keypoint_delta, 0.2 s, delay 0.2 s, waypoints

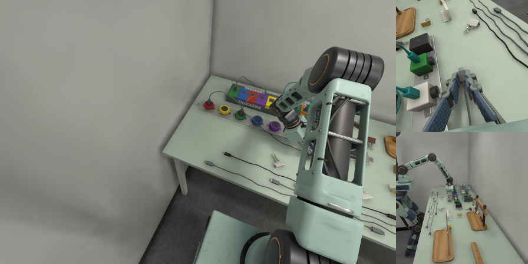R 508 696 380, 65 65 -39, -52 0 -85, 15. Base. Camera 726, 0 82 58, 100 0 0

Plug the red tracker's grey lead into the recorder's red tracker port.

R515406518456528480466528510 B500500500
